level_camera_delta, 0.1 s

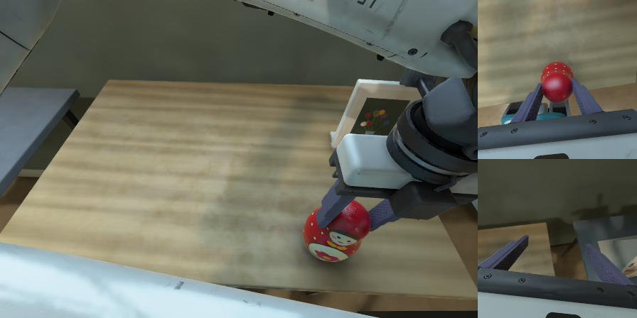R 451 235 460, 21 79 57, 94 -1 -34, 128. L 167 316 115, 0 100 0, 100 0 -8, 62. Base. Head 10 54. Camera 441, 0 81 59, 100 0 0

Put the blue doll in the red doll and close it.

R501500501500500500500 L500501500500500500489 B500500500 E500500
